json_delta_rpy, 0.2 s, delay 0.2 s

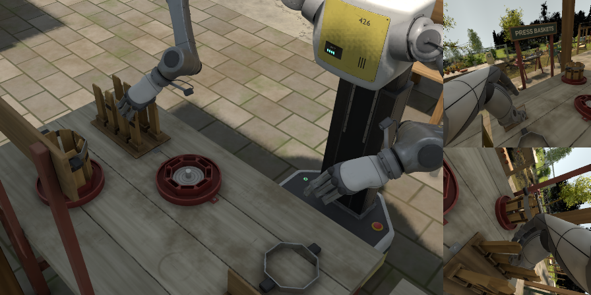R 668 -386 155, 1 -54 -84, 100 3 0, 28, tips 15 28 135, 26 72 136, 7 73 136, -11 75 131. L 646 291 302, 20 -51 -83, -93 17 -33, 24, tips 14 -22 134, 17 -79 135, 7 -47 80, -11 -44 71. Base. Camera 1287 653 1048, -52 -54 -66, -72 69 1

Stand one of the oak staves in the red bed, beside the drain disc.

{"right": {"grip": 0.00, "thumb": {"thumb_x": 0.8, "thumb_y": 6.6, "thumb_z": -1.6}, "index": {"index_x": -1.2, "index_y": -4.5, "index_z": -1.7}, "middle": {"middle_x": -0.7, "middle_y": -4.8, "middle_z": -2.5}}}
